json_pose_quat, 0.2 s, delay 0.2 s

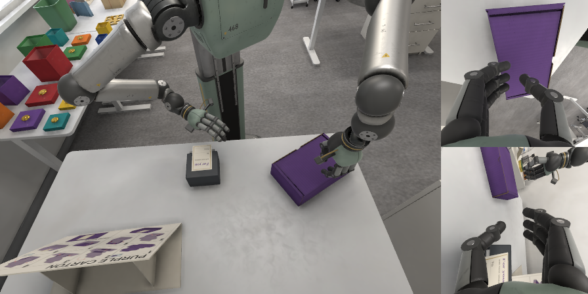R 267 -211 939, 90 37 -22, 29 -14 95, 30, tips 0 -25 145, 23 23 146, 0 23 147, -23 23 147. L 562 0 954, -17 3 -98, -97 17 17, 16, tips 0 18 145, 23 -16 147, 0 -16 146, -23 -16 146. Base. Camera 727 -405 1566, -54 21 -81, 50 86 -11
{"right": {"position": [0.267, -0.211, 0.939], "rotation": [0.282, 0.510, 0.594, 0.555], "gripper": 0.030, "thumb": [0.000, -0.025, 0.145], "index": [0.023, 0.023, 0.146], "middle": [0.000, 0.023, 0.147], "ring": [-0.023, 0.023, 0.147]}, "left": {"position": [0.562, 0.000, 0.954], "rotation": [0.056, 0.640, -0.763, -0.066], "gripper": 0.016, "thumb": [0.000, 0.018, 0.145], "index": [0.023, -0.016, 0.147], "middle": [0.000, -0.016, 0.146], "ring": [-0.023, -0.016, 0.146]}, "base": [0.000, 0.000, 0.000]}

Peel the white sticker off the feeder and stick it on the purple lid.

{"right": {"position": [0.267, -0.212, 0.939], "ring": [-0.023, 0.023, 0.146]}, "left": {"position": [0.588, 0.047, 0.954], "rotation": [0.058, 0.664, -0.742, -0.064], "thumb": [0.000, 0.017, 0.145], "middle": [0.000, -0.015, 0.147], "ring": [-0.023, -0.015, 0.147]}, "base": [-0.026, -0.008, -0.062]}
